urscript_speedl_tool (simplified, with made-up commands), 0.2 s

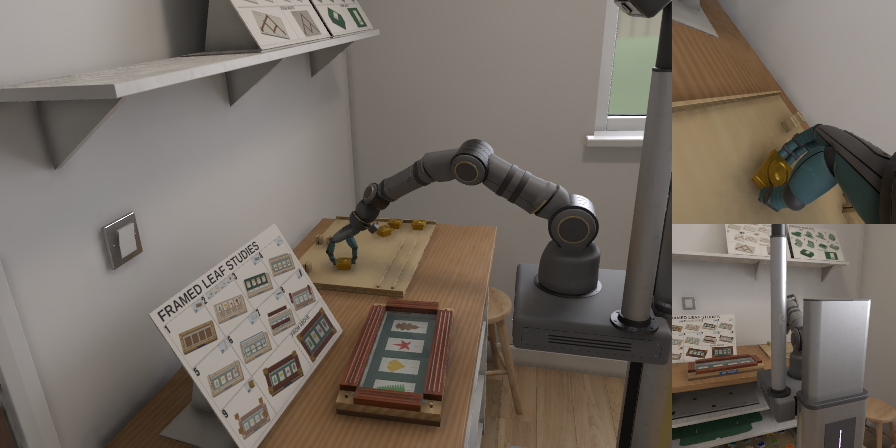R -28 668 1438, 0 100 1, -99 0 11, 39, tips 13 12 105, 18 63 106, 3 63 105. Base. Camera 702, -3 36 93, 100 7 0

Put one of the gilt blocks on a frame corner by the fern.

speedl(in_tool([-0.001, 0.001, -0.078, 0.00, 0.00, 0.00]), a=5)
rq_move(180)
set_thumb([0.000, 0.006, -0.001])
set_index([-0.001, -0.010, 0.000])
set_middle([-0.001, -0.010, 0.000])
set_base([0.000, 0.000, 0.00])
